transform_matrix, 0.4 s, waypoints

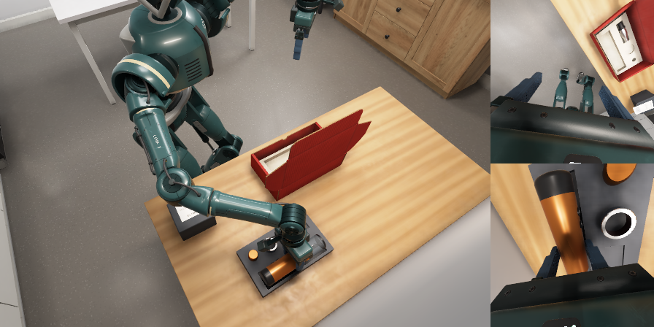R 589 -457 847, 16 -13 -98, -76 62 -21, 49. L 433 118 1145, 0 0 -100, 0 -100 0, 110. Base. Camera 547 -737 1730, -19 52 -83, 94 33 -1
right matrix: -0.630 -0.760 0.162 0.589 -0.777 0.617 -0.129 -0.457 -0.002 -0.207 -0.978 0.847; gripper: 0.049
left matrix: 1.000 0.000 0.000 0.433 0.000 -1.000 0.000 0.118 0.000 0.000 -1.000 1.145; gripper: 0.110
base: 0.000 0.000 0.000

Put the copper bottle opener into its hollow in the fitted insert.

right matrix: -0.630 -0.760 0.161 0.587 -0.777 0.617 -0.128 -0.457 -0.002 -0.206 -0.979 0.860; gripper: 0.035
